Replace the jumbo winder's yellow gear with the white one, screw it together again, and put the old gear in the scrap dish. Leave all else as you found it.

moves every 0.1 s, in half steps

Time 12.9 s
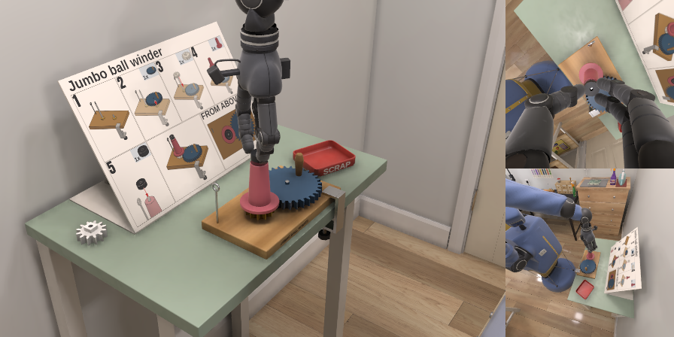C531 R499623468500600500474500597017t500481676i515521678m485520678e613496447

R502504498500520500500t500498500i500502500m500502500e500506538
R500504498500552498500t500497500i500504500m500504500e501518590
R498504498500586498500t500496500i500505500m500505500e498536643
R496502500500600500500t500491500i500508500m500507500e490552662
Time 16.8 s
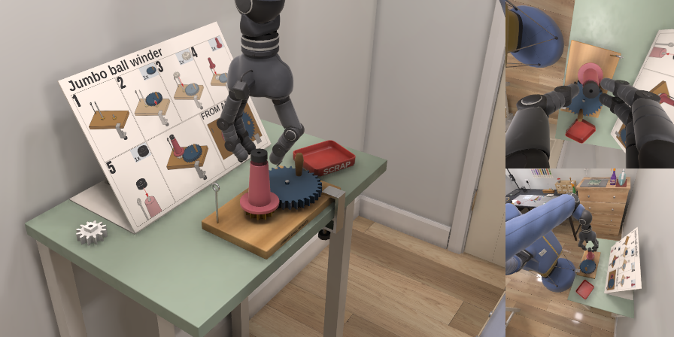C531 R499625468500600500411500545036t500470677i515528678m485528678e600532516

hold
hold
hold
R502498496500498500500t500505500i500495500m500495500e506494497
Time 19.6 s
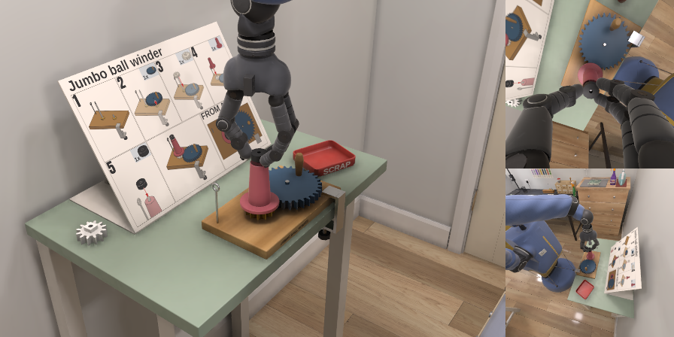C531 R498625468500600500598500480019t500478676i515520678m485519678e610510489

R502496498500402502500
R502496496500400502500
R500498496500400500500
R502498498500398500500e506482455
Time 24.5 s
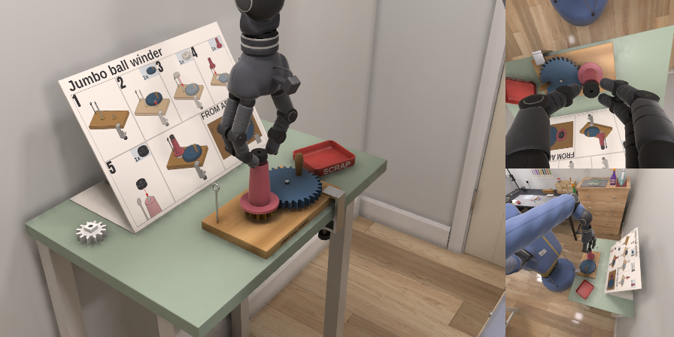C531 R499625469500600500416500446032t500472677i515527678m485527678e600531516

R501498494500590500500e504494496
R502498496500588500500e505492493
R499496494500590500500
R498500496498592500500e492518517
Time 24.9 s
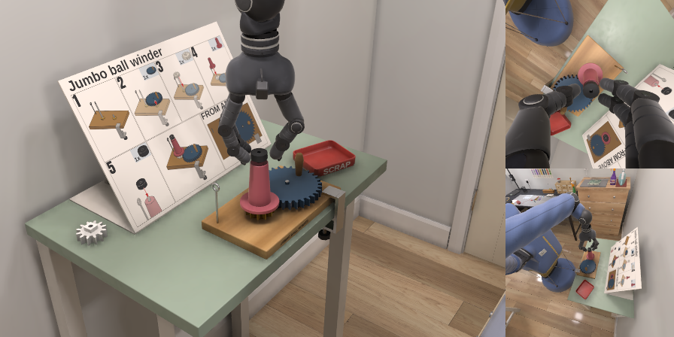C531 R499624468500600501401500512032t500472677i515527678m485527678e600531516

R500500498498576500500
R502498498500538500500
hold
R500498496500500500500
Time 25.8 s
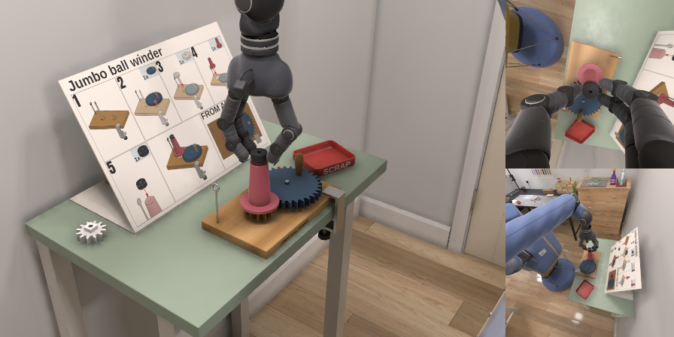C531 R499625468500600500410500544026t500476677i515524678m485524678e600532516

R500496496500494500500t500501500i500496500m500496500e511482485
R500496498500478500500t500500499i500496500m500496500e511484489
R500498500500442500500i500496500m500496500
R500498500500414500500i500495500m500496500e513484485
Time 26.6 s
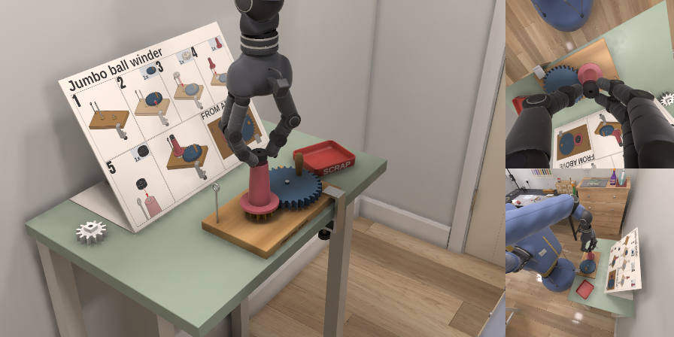C531 R499625469500600500412500453020t500477676i515520678m485520678e605524508

R500496498502408500500i500493497m500494498
R500496496500412500500i500492498
R500496498500414500500
R500496496500410502500
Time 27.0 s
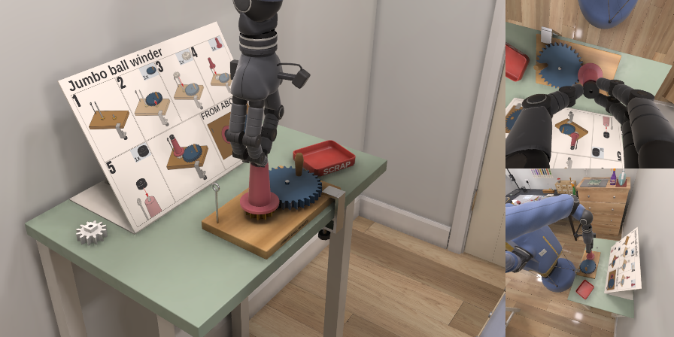C531 R498625469500600500462500408019t500478676i515520678m485519677e606520504

R500496496500404502500
R500496498500400500500e508480475
R500496496502400500500
R500496496502400502500e509478469
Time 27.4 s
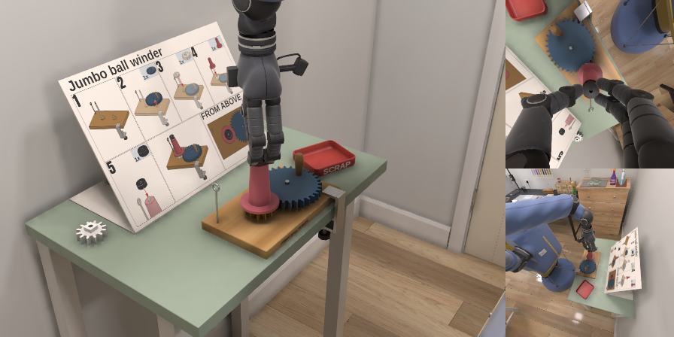C531 R498625469500600500534500406019t500478676i515520678m485519677e607516499

R500496496500400502500
R500498496500400500500e509480469
R500498496500400500500
R500496496502400502500e509478465
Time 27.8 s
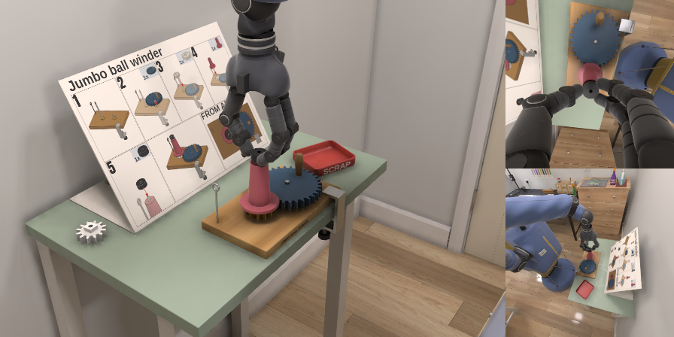C531 R498625469500600500585500447019t500478676i515520678m485519677e609512491

R500496496500400502500
R500496496500402502500e509480465
R500496496500402502500
R502496496500400502500
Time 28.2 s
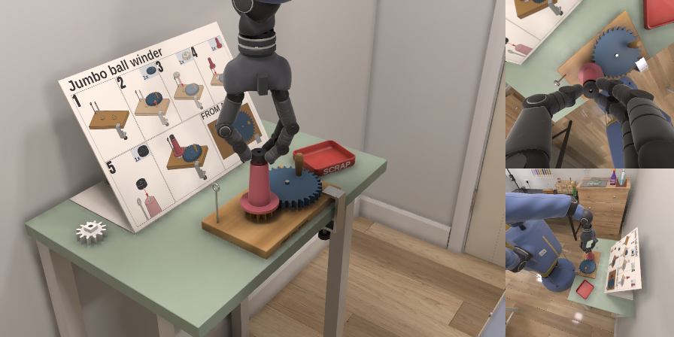C531 R498624468500600500596500529019t500478676i515520678m485519677e611507483

R502498496500398500500e506482457
R502498496500396500500
R502496496500396502500
R502496496500396502500e506482457
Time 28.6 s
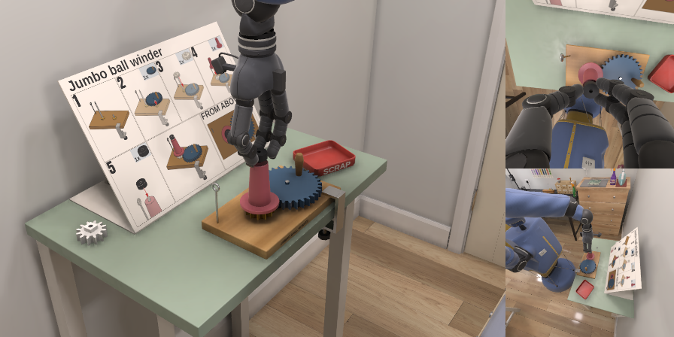C531 R498624468500600500548500588019t500478676i515520678m485519677e613503474

R502498496500396502500
R502496496500396502500
R502496496500416500500
R500498496500456500500
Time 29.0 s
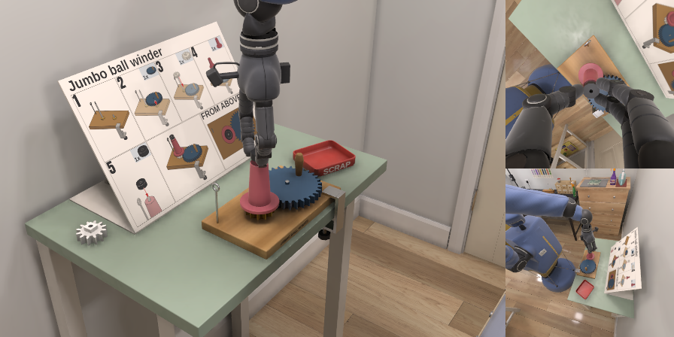C531 R499624468500600500477500597019t500478676i515520678m485519677e614499464

Rt500507498i500491497
hold
hold
R500498496500504500500t500504499i500495498m500497499
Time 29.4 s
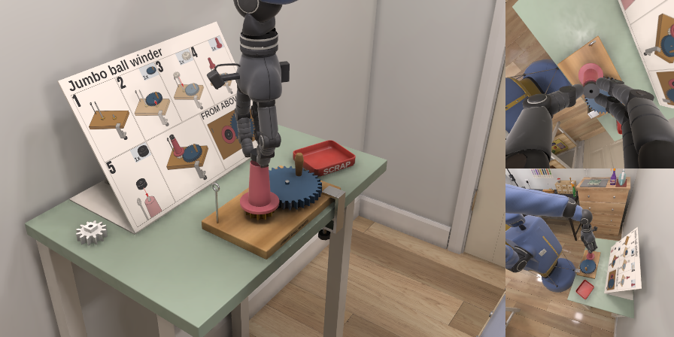C531 R499624468500600500471500596019t500478676i515520678m485520678e614499463

R500498496500508500500t500501500i500499500m500499500e498506518
R500498496500512500500t500499500i500501500m500501500e499510528
R498498498500520500500t500497500i500503500m500502500e496514543
R498498498500552500500t500496500i500504500m500504500e491532587
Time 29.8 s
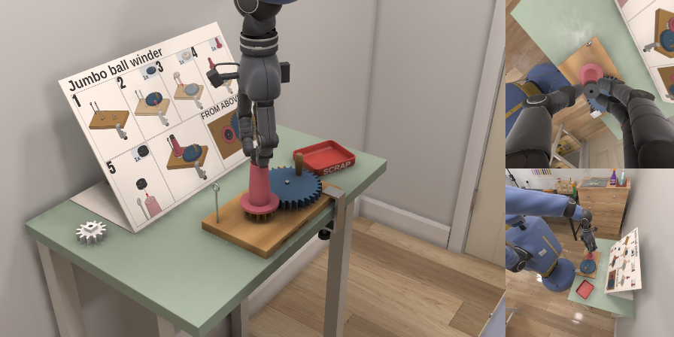C531 R499624468500600500479500598022t500477676i515522679m485521678e614501468

R498498498500584500500t500496500i500504500m500504500e481554631
R498500500500598500500t500498500e477554613
R498498498500600498500i500503500m500502500
R499496494500600498500t500499500
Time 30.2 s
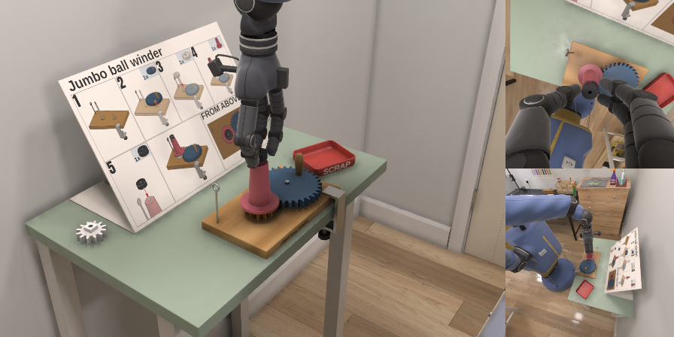C531 R498625468499600500537501593029t500473677i515525679m485525678e611510490

R500498496500598498500i500501499m500501500
R498500500500598498500e485522534
R498500500500600498500
R500498498502600500500
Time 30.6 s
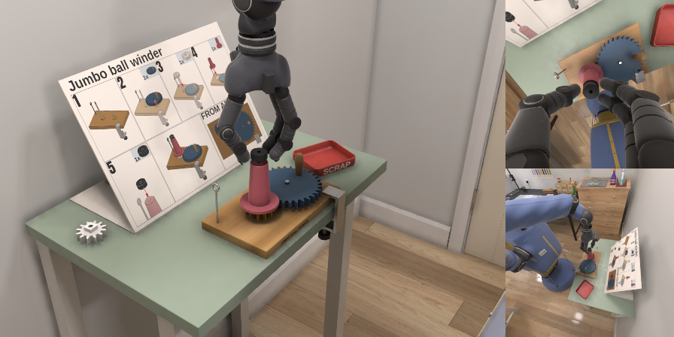C531 R498624468500600500594500533031t500472677i515527678m485526678e608515498

R500498500502598500500e487524529
R500498500500598498500
R500498498500594498500e488522525
R500498498500588500500e495510513
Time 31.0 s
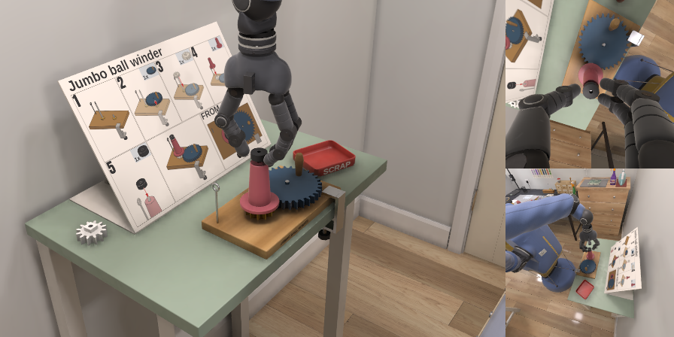C531 R498624469500600500592500461031t500472677i515527678m485526678e606520504

R502498498500590500500e497508510
R502498498500594498500
R502500500500598498500e488522525
R500500500500600500500
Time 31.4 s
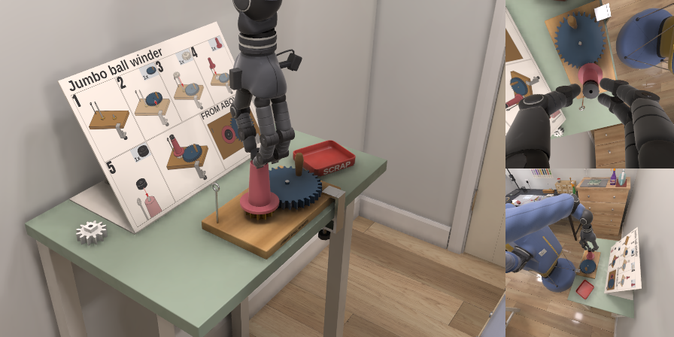C531 R498624469500600500545500410031t500472677i515527678m485526678e604523507

R502498498500598500500e490522525
R502498496500596500500
R502498496500596498500e488520521
R502498498500594498500
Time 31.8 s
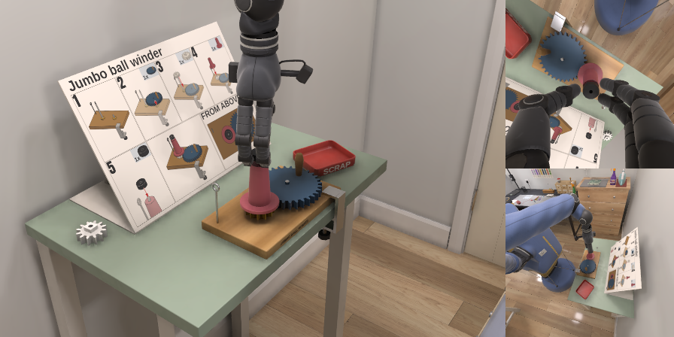C531 R499624469500600500472500404031t500472677i515527678m485526678e602528512

R500496496500594500500e490520519
R502498496500594500500
R502498496500594500500e492520519
R500500496498594500500e497508508
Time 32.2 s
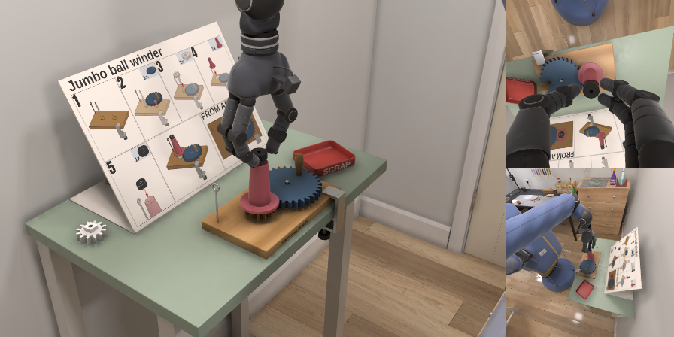C531 R499624469500600500416500446031t500472677i515527678m485526678e600532516

R500500496498592500500e505492493
R502498496500588498500
R501496494500588498500e493512509
R500498496500592500500
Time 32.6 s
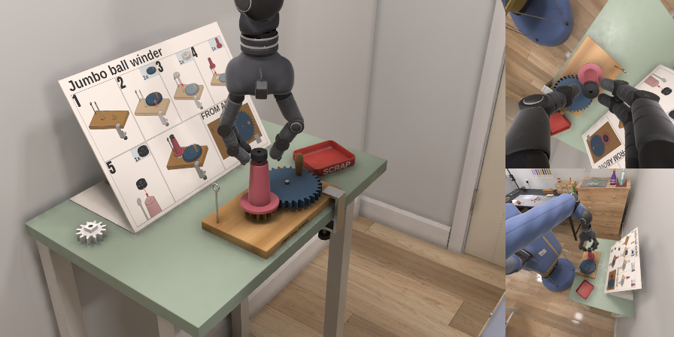C531 R499624468500600500401500511031t500472677i515527678m485526678e600532516

R500498498500576500500
R500498498500538500500e497508508
R500498496500510500500
hold
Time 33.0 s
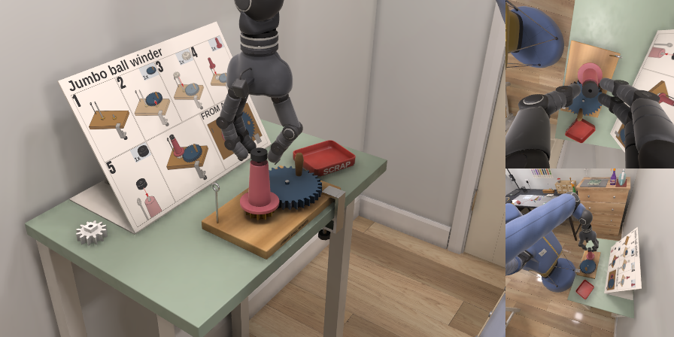C531 R499624468500600500411500545031t500472677i515527678m485526678e599533517

hold
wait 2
R500500498
hold
hold
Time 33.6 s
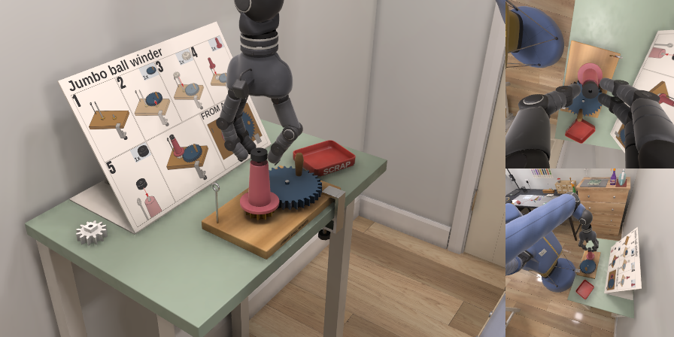C531 R499625468500600500410500545031t500472677i515527678m485526678e599534518

hold
R502498496500498500500t500505500i500496500m500495500e506492495
R502498496500494500500e509486489
R500496496500494500500t500505500i500496500m500495500e511484487
R500498498500488500500t500502500i500496500m500495500e511484487
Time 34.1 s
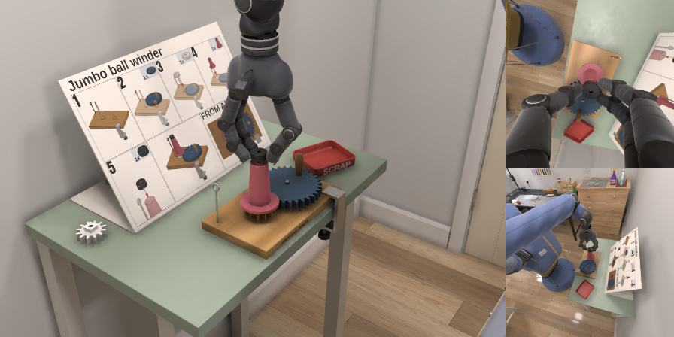C531 R499625468500600500409500542024t500476677i515523678m485522678e600531515

R500498498500458500500t500499500i500496500m500495500
R500498500502424502500i500496500m500499500e511484487
R500496500502408502500t500503499i500499500m500499500
R502496498500404500500t500507498i500498499m500497499e512482483
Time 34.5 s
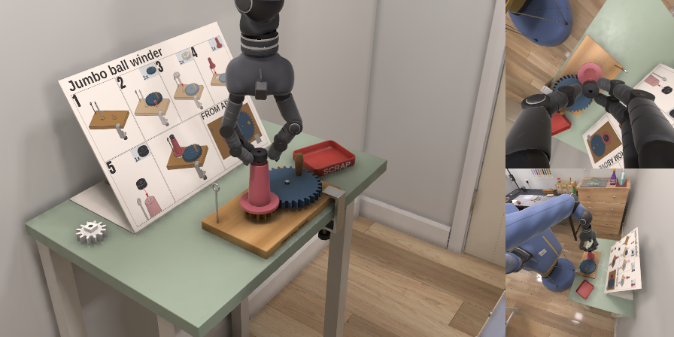C531 R499625469500600500400500494022t500476677i515521678m485520678e603527512

R500498498500404500500t500510497i500495498m500494498
R500498498500404500500t500509497i500493497m500493497e512482481
R500498498500406500500t500509497
R500496498502410502500i500493498e510482479
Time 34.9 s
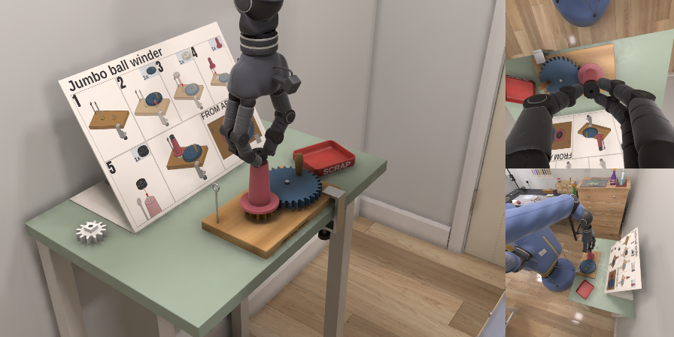C531 R499625469500600500429500430019t500478676i515521678m485519678e605522507

R500496498500414502500m500493498e505490489
R500496496500412500500
R500498496500406500500
R500498496502402500500
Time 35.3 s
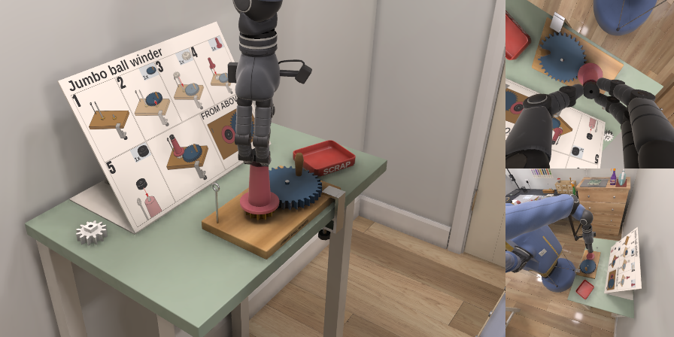C531 R498625469500600500489500401019t500478676i515521678m485519678e606519503

R500496496502400502500e509482473
R500496496500400502500
R502498496500400500500e509480471
R500498498500400500500
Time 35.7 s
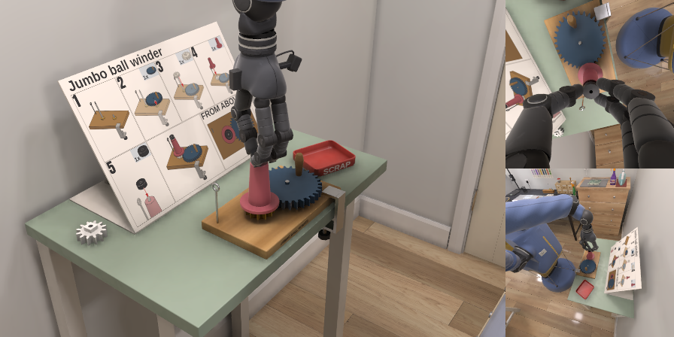C531 R498625469500600500553500415019t500478676i515521678m485519678e608515497

R500496496502400500500e509478467
R502496496500400502500
R502498496500400502500e511478467
R502498496500400502500
